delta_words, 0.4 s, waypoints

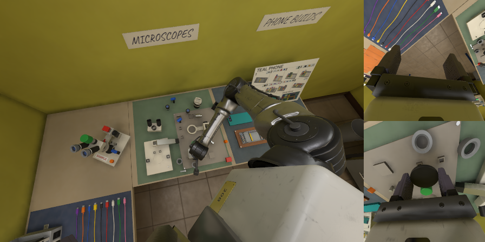R 81 813 98, 0 100 0, -99 0 -10, 56. L -367 503 -237, 0 100 0, 64 0 77, 94. Base. Head -50 69. Camera 1645, 0 93 36, 100 0 0

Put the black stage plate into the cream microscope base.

R left 159 up 8 near 13 cw 6 close 10 L left 1 E500500
